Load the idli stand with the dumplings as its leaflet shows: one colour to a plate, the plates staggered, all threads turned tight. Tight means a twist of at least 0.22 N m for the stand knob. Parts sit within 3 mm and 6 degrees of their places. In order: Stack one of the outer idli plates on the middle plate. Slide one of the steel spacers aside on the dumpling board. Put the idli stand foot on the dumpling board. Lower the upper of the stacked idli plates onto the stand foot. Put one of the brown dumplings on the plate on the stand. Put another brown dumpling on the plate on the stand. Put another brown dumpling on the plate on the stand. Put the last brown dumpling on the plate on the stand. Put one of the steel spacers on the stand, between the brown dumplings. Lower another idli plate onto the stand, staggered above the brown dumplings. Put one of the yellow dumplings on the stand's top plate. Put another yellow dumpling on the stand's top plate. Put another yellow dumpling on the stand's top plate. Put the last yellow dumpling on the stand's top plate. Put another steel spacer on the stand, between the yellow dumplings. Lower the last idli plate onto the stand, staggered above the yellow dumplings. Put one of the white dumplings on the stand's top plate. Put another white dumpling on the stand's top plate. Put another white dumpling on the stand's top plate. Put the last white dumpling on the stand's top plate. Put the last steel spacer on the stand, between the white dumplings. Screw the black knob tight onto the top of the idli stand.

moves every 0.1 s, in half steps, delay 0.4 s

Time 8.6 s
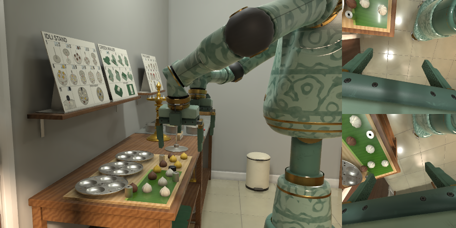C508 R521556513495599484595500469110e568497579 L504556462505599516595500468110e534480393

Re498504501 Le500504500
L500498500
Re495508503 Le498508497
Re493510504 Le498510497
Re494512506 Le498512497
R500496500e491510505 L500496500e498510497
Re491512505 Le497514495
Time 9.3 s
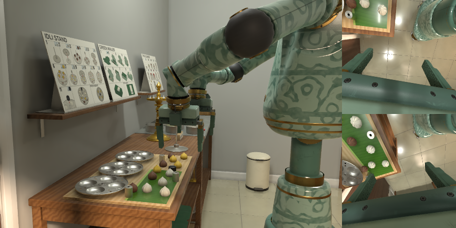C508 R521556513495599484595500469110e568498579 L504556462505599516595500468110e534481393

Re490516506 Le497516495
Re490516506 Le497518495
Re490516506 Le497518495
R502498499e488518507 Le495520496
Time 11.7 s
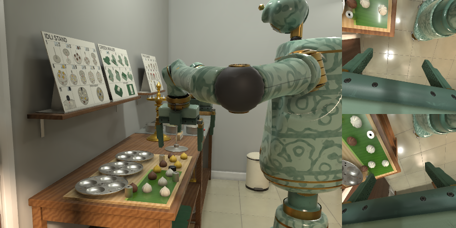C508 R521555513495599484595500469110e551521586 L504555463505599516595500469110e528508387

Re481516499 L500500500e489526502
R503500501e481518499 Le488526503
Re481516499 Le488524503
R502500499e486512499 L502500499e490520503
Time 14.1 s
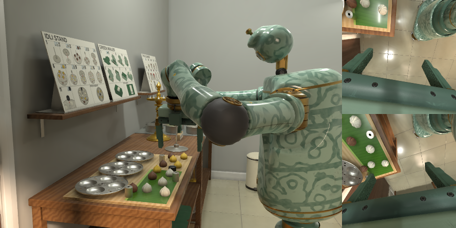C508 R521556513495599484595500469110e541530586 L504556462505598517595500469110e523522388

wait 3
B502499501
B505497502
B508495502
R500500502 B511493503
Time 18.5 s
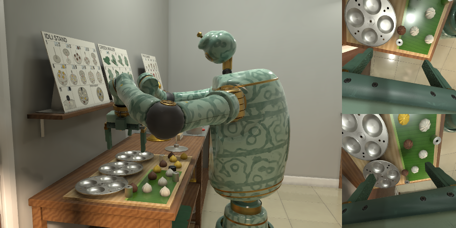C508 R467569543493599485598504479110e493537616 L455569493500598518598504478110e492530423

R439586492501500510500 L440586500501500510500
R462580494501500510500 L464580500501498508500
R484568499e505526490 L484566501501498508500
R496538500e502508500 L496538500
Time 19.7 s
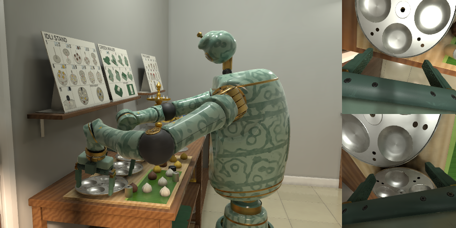C508 R443602540482597487597515479110e494546606 L431601493489598519597515479110e488546431

R496518502497500486500 L496518500497500486500
R500518500497500488490 L500518502497500488490
R502512496 L502510504
R500504494500500498495 L502502506498500498495
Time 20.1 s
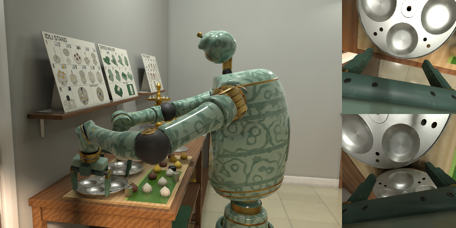C508 R439605540489598485597507478110e494546601 L427604493497598518597507479110e484547437

R500498494 L504498506
R499496492 L503498508
R501496490 L503498510
R501498490 L503498512
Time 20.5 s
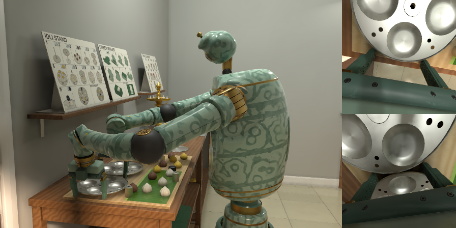C508 R439609540496599483598500479094e494547597 L427607493504598517598500479094e482548440

R501498490
R501494490 L505496512
R501478490 L505480512
R502460494 L505460518
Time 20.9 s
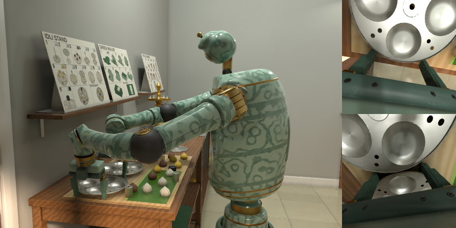C508 R438608540497599485598500478095e494546596 L427607493504599515598499479095e482548441

R509452517496502500500 L509452540504504500500
R517456543496504500500 L512458567504506500500
R524474567496506500500 L516474591504508500500
R527488576496508500500 L518488601504508500500
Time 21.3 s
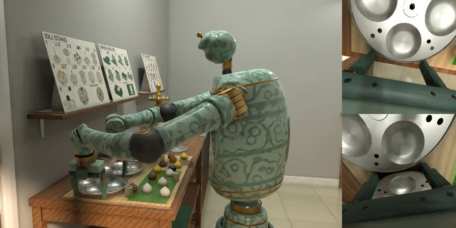C508 R438606539497599485598500479095e493544597 L427605493504599515598499479095e481547440

R529496580496508500500 L521496605506508500500
R527496580498508500500 L519496607506508500500
R527498580498508500500 L519496607504510500500
R527498580498506500500 L521496607504510500500
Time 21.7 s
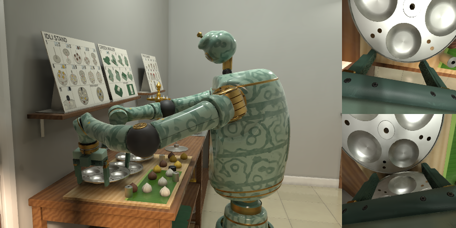C508 R442600551496599485597500475095e494544615 L429598506504599514597500475095e476545448

R527498580496506500500 L523496607506508500500
R527498574496506500500 L522496601506508500500
R522508555498506500500 L517506581506508500500
R514516533498504500500 L514516557
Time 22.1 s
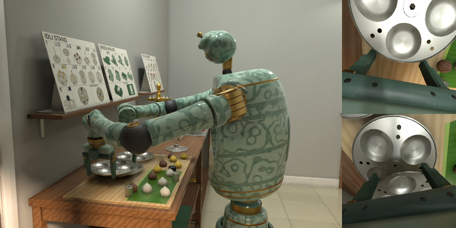C508 R447599570494599485595501469095e501545633 L432598525505599514595499470095e471546461

R507522514 L510522535
R502522500 L509522521
R502514494 L507512516504502500500
hold
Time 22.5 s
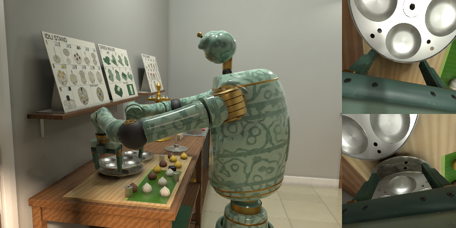C508 R452600585494599485594501465095e507545643 L434599540506599514594500465095e469547471

R499496490 L507498512
hold
R499496490496498500506 L507498510504500500506
R502496496 L504496506
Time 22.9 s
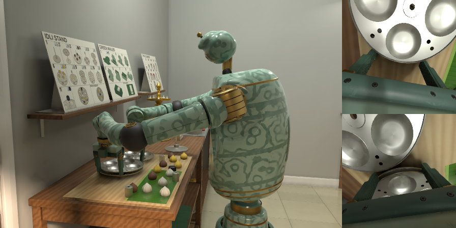C508 R453605588494599486593500464095e509548645 L435604544506599514593499464095e469549475

R504496502498500500515 L502496500504500500509
R505498510 L497498490
R505494514500500500497 L495496486
R507470512502498500500 L497474490504500500500
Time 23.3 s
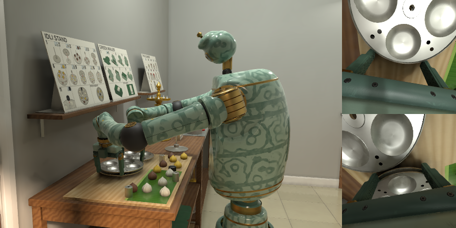C508 R453605587494599485593500464102e509548645 L435604544506599514593500464102e469549475

R511442515506500500493 L503452492506500498484
R529434540512500495500 L520448471514500493500
R548442569516500493492 L537456446521498491490
R560454586518498493500 L545472425523498490500
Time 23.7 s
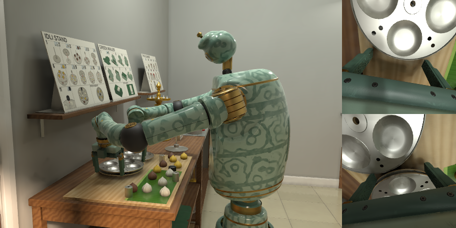C508 R454604589494599485593500464107e510547646 L434603542506599516593500464110e470549473

R564462592519498491492 L549484419523498490489
R564466596519498491500 L551492419523498490500
R564468596519500491493 L551494419523498490488
R564466596519500491500 L551492417523498490500
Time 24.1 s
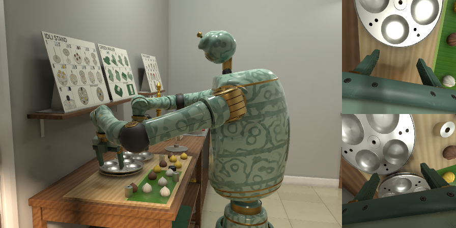C508 R462590602497600495594501465092e515536656 L440593532510595529594500465083e473547456

R564466596519498491492 L551492417523498490490
R564466596521498491500 L549494417521498491500
R564466596521500491492 L547498423521498491492
R564466596520500493500 L536514442519500491500
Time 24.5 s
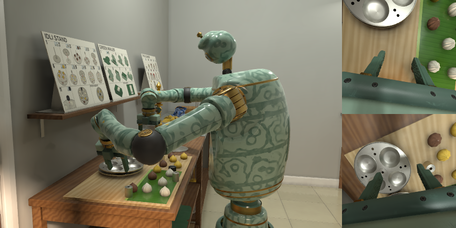C508 R475583622502600509594501466077e527528666 L451591515515588545594501467060e487548434

R566466596520498493492 L522528465516500493500
R564466596521498491500 L509522483510500495500
R564464596521500491493
R564464596522500493500 L502500498500500500500
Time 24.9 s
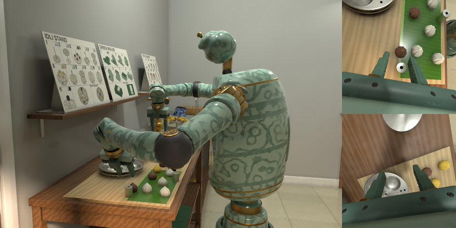C508 R488576642507597522594501467061e541521674 L460591500519579558595500468042e502544419

R564466594520500493494
R557468585518500493500
R546474569516498493500 L500500500
R527486540
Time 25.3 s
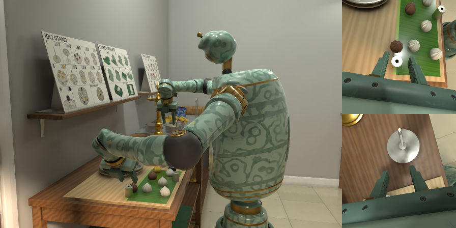C508 R499570659511593534595501468046e554518677 L461594498521576561595500468042e504545418

R509496513506500498500
R502498502
hold
hold
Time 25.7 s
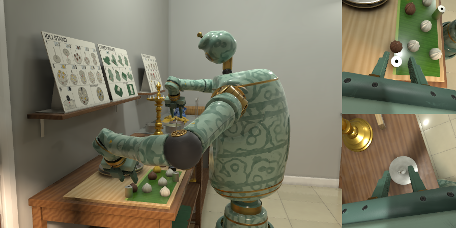C508 R510564676514589544595501469040e569519679 L461594498520577561595500468042e504545418

hold
R500500500
L500510502
L500530504
L500544506500500500495
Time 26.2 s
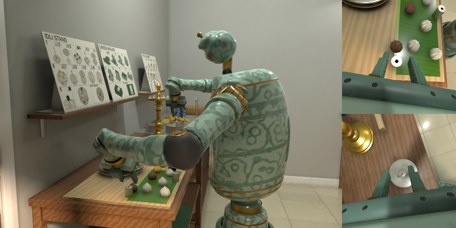C508 R511563676514588546595501469040e569519679 L461594498520577561595500468042e504545418

L500544504
L500532500
hold
hold
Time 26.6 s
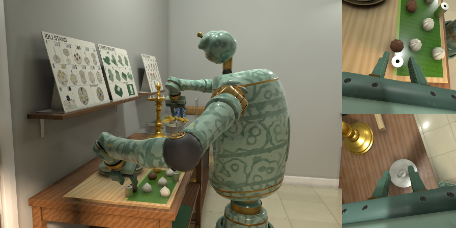C508 R510564676515588546595500469040e569519679 L461600499521576561595500468037e504547419

hold
L500500500500500500463
hold
hold
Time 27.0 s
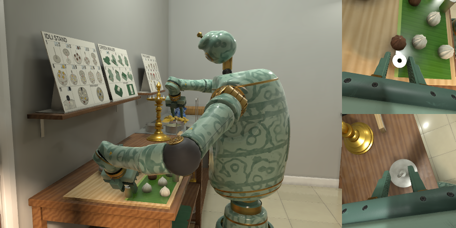C508 R510564676515588546595501469040e569519679 L461604499521576561595500468037e504549420

hold
L512494495
L531484490
L549480485
L561488482
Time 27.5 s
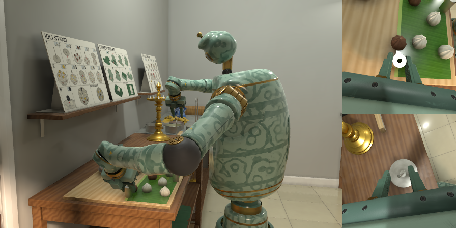C508 R510564676515588546595501469040e569519679 L461604499521576561595500468026e504549420

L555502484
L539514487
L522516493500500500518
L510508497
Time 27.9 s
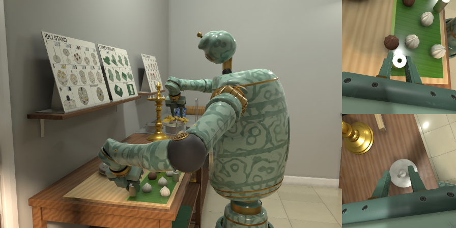C508 R510564676515588546595501469040e569519679 L468601497520577561595500469026e510543414

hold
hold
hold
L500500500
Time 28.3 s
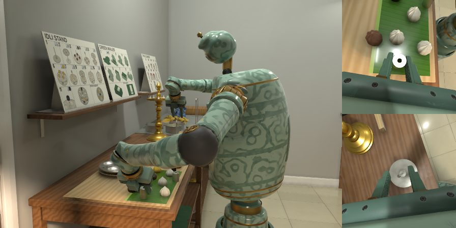C508 R510564676515588546595500469040e569519679 L475603495520577561595500469028e513541412

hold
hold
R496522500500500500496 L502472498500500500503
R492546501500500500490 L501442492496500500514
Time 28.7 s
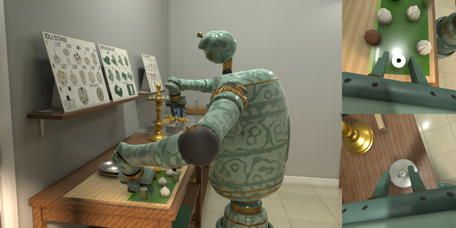C508 R510564676515588546595501469040e569519679 L475604494520577561595500469044e513541412

R494562502 L504428466486500505500
R498564500500500500496 L508430435478500507510
R500554498 L514438413478500507500
R500542498500500500474 L514446403478500505511
R500524500 L514452399478502505500e561424488
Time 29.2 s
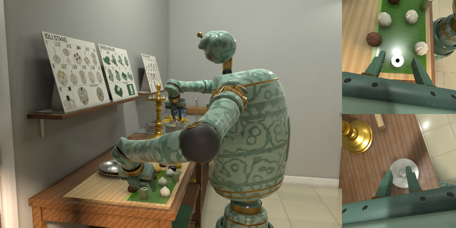C508 R510568676515588546595500469030e568520679 L476598494520577560595500469058e514538411

R502508502 L514452399478502505511e564432494
R502492502498496502500 L514452401476500508500e566436500
R500466500498492502500 L514452399476500508511
R498430498500480502500 L517452397476500508500
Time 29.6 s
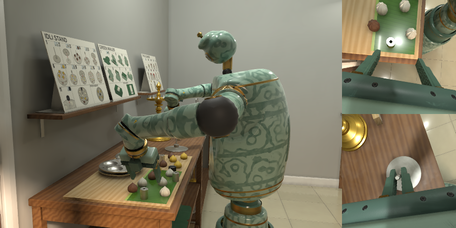C508 R509579676515587546595500468008e566522679 L478583475515588546595500469079e527517406

R493408490502470502500 L515452397476500506509
R484416469500466502500 L514456405478500505500
R472436446500464502500e480470497 L511462421482502505500e527478510
R461462422502462502500e456464495 L507478451e524486506
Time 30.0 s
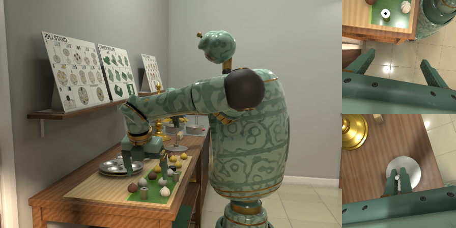C508 R509575676514588546596499473007e569521679 L481573454509595531595501469101e541504407

R456482405502462500500e437460492 L503494480496500500500
R453494397502462498500e423460487
R451494397502462500500e417460479
R453496397502462500500
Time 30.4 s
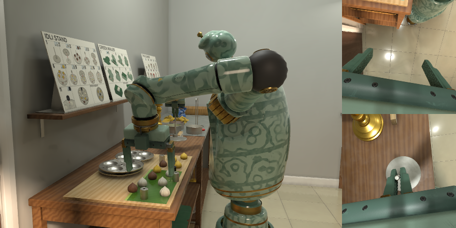C508 R505561669501588547600500498007e565516678 L484564436506598517595500468110e550497409

R453494395502464500500
R453496395502464500500
R453496395502462500500
R453496395502462500500
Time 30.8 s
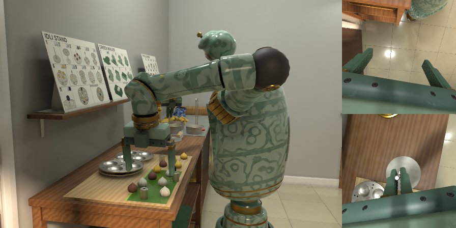C508 R495560647488588546597501525007e548509675 L484564435506599516595500469110e550497409

R453494393500462500500
R453494393500462500500
R453496393502462502500
R453496393502462502500
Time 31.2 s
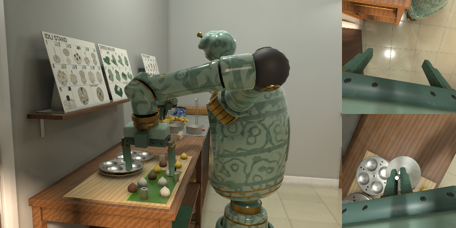C508 R485560626476588542587500550007e529505665 L484564435506599516595500469110e550497409

R455494393500462502500
R455494393500462500500
R455494393500462502500
R455494391500462502500
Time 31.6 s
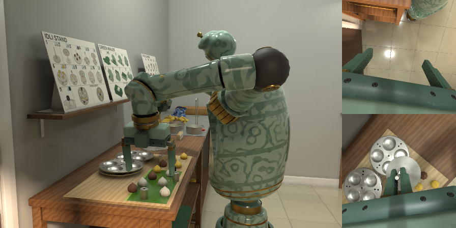C508 R475560603466588534570500571007e513504652 L484564435506599516595500469110e550497409

R455494391500462502500
R455494393500462502500
R455494393500462502500
R455494393502462502500
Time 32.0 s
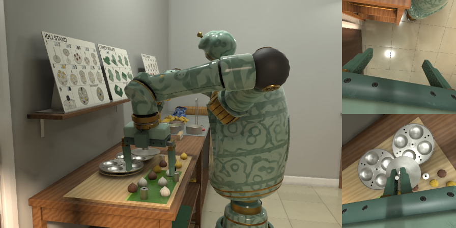C508 R465560581459588523549500587007e502505637 L484564435506599516595500469110e550497409

R457494391500462502500
R457494391500464502500
R457494393500464502500
R457492393500462502500
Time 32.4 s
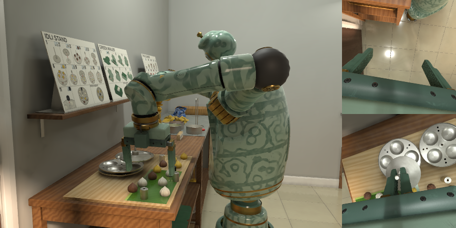C508 R456560558454588511523500597007e496507621 L484564435506599516595500469110e550497409

R459492394500462502500
R459492394500462502500
R459496394500462502500
R464512408500462502500
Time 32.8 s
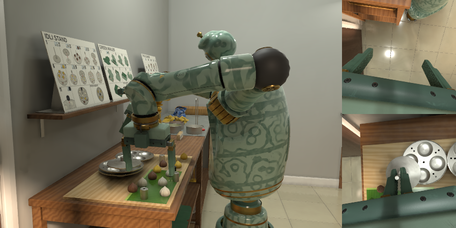C508 R447560536453588499497500600007e492510604 L484564435506599516595500469110e550497409

R473530428500462502500
R485548455500466502500
R493558478500472502500
R498550494500482500500
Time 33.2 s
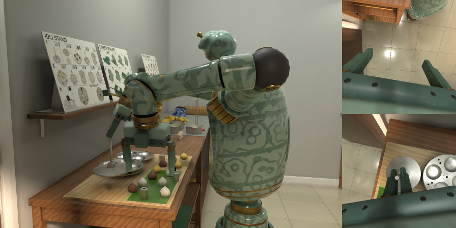C508 R438561513455588486470500595007e493515585 L484564435506599516595500469110e550497409

R500534500502492500500
R502524502
R504520502
R502510502
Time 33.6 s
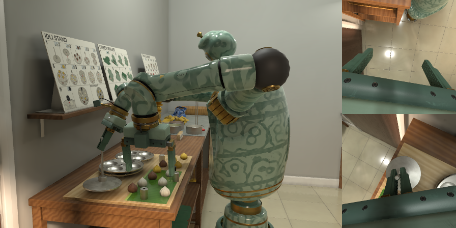C508 R435572505458588475449500586007e493524581 L484564435506598516595500469110e550497409

hold
R504510500502498500500
hold
hold
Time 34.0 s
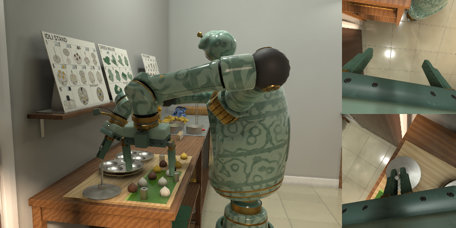C508 R435577505459587474448500585007e493526581 L484564435506598516595500469110e550497409

hold
hold
R504512500502500500526 L494502526500500502500
R504508502502500500531 L485506555
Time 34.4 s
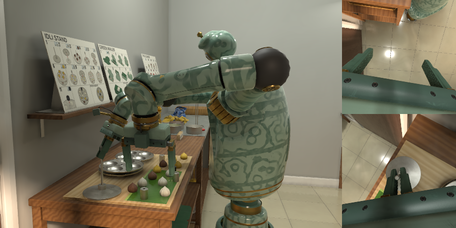C508 R435577505459588474447500585007e493526581 L484564435506598516595500469110e550497409

R508482503 L479510579500498502500
R513446509500500500506 L476512594502496504500
R521420513 L474514602
R523414519500504500506 L474514602502498504500
R519450541502522494500 L472514602500498504500
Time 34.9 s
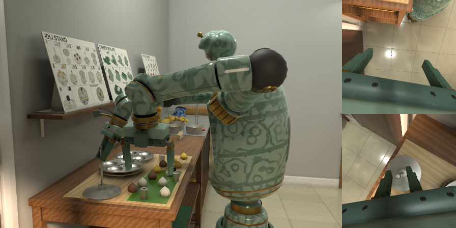C508 R435578505459588475447500585038e493525582 L482565442505599516595500469110e544499409

R516496565503542488508 L472514602502498504500
R514526589501560482500 L470516600502496504500e384680535
R517534605501572478508 L464518600502496506500e388650561
R521536613496578474500 L463514605500498506500e391600577
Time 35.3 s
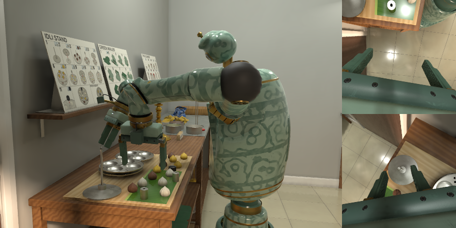C508 R438564507459588475448500586051e493517586 L477568460503599517596502471110e532506407

R523536613494580474508 L464518602500498506500e405570582
R523538611491578477500e498528570 L462520599500498506500e417552583
R523536609489578479508 L458522595e427542585
R525536609485580481500 L458522593502498504500e437536586
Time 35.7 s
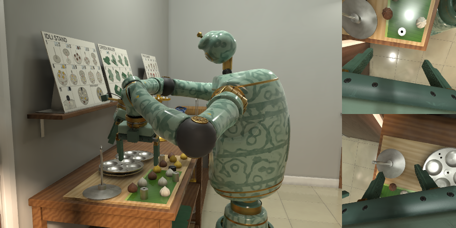C508 R442567527464593494492504600067e491515598 L469572484499598518596506473110e503543418

R523536607483580483508 L456522593502496504500e447534588
R523536605481578485500 L456522593502496504500e456532589
R521536603479578487508 L456524591500498504500e464530590
R521538603477576491500 L456526591500498506500e470530592
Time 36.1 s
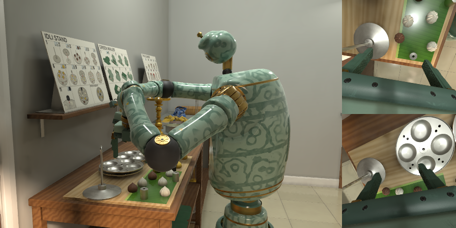C508 R447574550479598502548508588083e492521615 L460577505496598518596508474110e487553436

R518540601478574495508 L458528591502496506500e480530591
R516548587478574497500 L459540583502496506500e493538587
R510554567478574501503 L466554570
R505562540482560503500 L479564543502498504500
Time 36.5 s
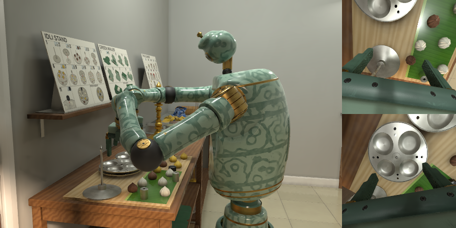C508 R451582571488599497588512546099e499532635 L451581524494598519596511476110e478559456

R501558516488540503500 L489560517
R502536502494520500500 L498540500
R502512500
R500500500
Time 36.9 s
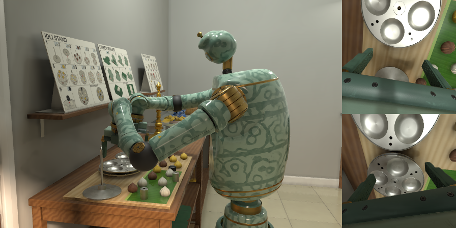C508 R454592588485598488599515492110e511545649 L443591541491598519597513478110e478567472

hold
R498500498 L498502498
R488504501500500496500 L488508499498500496500
R480512501499500490500 L478516499497500490500
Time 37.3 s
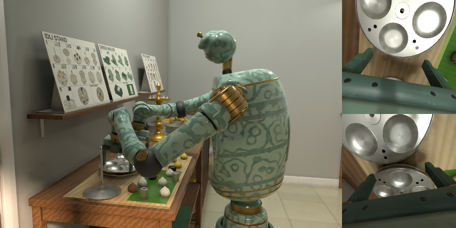C508 R454599589482597486597514478110e513549649 L442597542490597520597515478110e480570472

R480516501497500488500 L478520501497498488500
R488518499497500488500 L488522501497500486500
R496518500497500488500 L496520500497500486500
R500518500497500488491 L500516500497500488490
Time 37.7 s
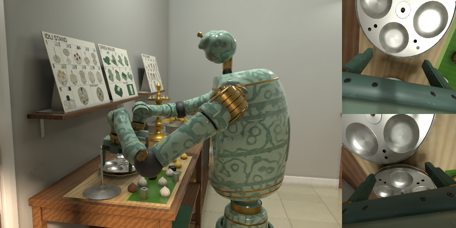C508 R452600589484598486597512479110e511549647 L440598542492598519597513478110e480569474

R500512498497500492500 L502510502
R502504494500500496495 L502504506500500498490
R501498492 L502500506
R497498492500500502500 L505498510
